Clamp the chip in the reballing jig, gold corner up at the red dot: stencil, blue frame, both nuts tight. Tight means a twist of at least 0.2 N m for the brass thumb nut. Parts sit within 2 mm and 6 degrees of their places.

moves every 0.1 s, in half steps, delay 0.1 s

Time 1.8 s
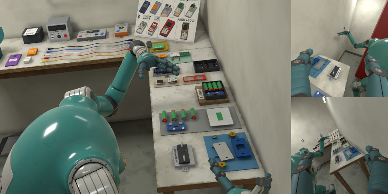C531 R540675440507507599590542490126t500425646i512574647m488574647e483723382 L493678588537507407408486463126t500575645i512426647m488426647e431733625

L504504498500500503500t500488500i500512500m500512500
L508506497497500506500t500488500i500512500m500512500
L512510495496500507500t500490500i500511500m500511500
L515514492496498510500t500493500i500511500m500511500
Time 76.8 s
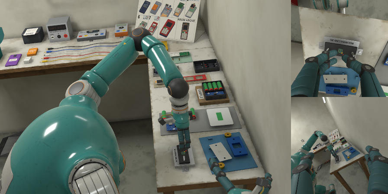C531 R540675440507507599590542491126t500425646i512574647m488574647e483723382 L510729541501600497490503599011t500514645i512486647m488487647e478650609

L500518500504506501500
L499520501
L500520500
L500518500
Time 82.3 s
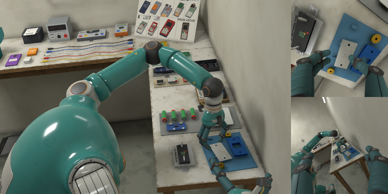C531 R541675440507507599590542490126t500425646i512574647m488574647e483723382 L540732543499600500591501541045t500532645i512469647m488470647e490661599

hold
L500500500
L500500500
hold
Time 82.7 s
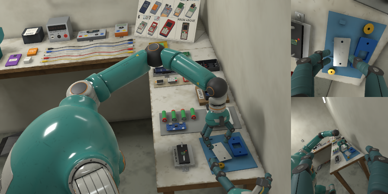C531 R540675440507507599590542490126t500425646i512574647m488574647e483723382 L542732543500600500597500526045t500532645i512469647m488470647e491662598

L503504497503500500500
L506508497
L506516497
L504524498
L503526500501502501500
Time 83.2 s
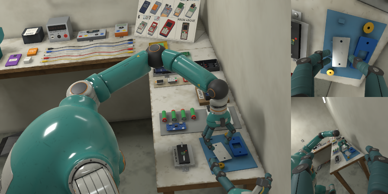C531 R540675440507507599590542491126t500425646i512574647m488574647e483723382 L543734543500600501597500526045t500532645i512469647m488470647e492663597

L500524500
L500518500
L500512500
hold
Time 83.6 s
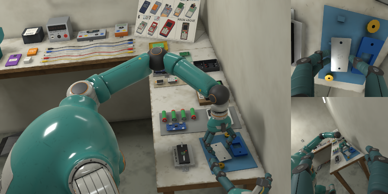C531 R540675440507507599590542491126t500425646i512574647m488574647e483723382 L543739543499600502597500525045t500532645i512469647m488470647e493666596

L500502500
hold
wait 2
Lt500495500i500505500m500505500
hold
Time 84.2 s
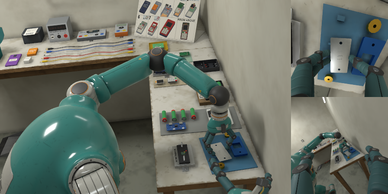C531 R540675440507507599590542490126t500425646i512574647m488574647e483723382 L543739543499600501597500525044t500531645i512470647m488470647e493666596

Li500505500m500505500
Lt500499500i500502500m500501500
Lt500496499i500504499m500503499
hold
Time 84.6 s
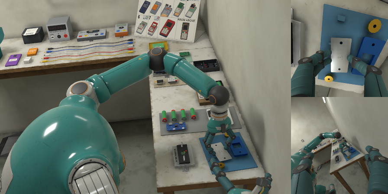C531 R540675440507507599590542491126t500425646i512574647m488574647e483723382 L543739543499600501597500525038t500528645i512473647m488473647e493666596

Lt500495499i500505499m500505499
Lt500496499i500505499m500505499
hold
Lt500496499i500504499m500504499
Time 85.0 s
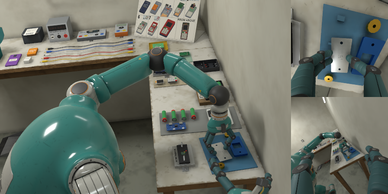C531 R540675440507507599590542491126t500425646i512574647m488574647e483723382 L543739543500600501597500525031t500525645i512476646m488477646e493666596

L500498500t500495499i500504499
L500492500t500494498m500504499e499488499
L500478500t500493498i500504499
L499462499
L490454499500502500500t500492498i500506499m500506499
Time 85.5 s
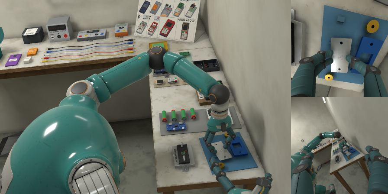C531 R540675440507507599590542491126t500425646i512574647m488574647e483723382 L543736543499600501597500525030t500524644i512477646m488477646e492663596

L474450498499506499500
L450456498500510500500
L426468498500514500500
L409480496500516500500
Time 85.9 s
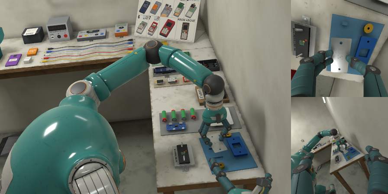C531 R540675440507507599590542491126t500425646i512574647m488574647e483723382 L538727543500600501598500521030t500524645i512477646m488477646e489658599

L402490495499516501500
L408498498499514501500e470484530
L421502498499514501500e474488525
L440506497499512501500e483496519
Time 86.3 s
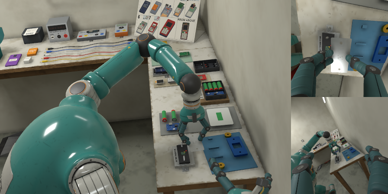C531 R540675440507507599590542491126t500425646i512574647m488574647e483723382 L516724542501600501600499508030t500524645i512477646m488477646e481654609

L467512497499508501500e493500507
L487516499e501508501
L497514500e503506500
L500510500e501504501
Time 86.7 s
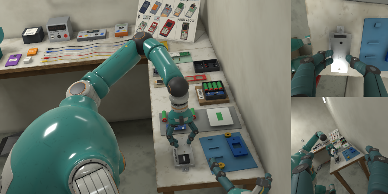C531 R540675440507507599590542491126t500425646i512574647m488574647e483723382 L509727541501600500600499503030t500524645i512477646m488477646e480654610

hold
hold
hold
L499502501501502501500
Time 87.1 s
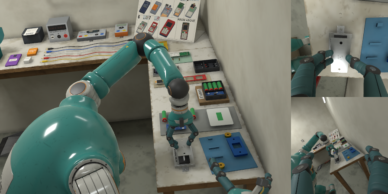C531 R540675440507507599590542491126t500425646i512574647m488574647e483723382 L509728541500600500600500503030t500524645i512477646m488477646e480655610

L499504504500502503500
L499508504500500503500
L499512504500500503500
L499516501
